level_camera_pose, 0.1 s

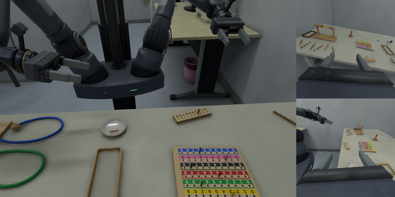R -197 221 436, 97 26 5, 8 -10 -99, 85. L 317 214 629, 12 35 -93, -99 -5 -15, 70. Camera 409, -2 59 80, 100 3 0
R451555359597526505508490401085 L579554407512535407401495485070

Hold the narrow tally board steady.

R462557358595531507511490401052 L573555399510548413401497487033
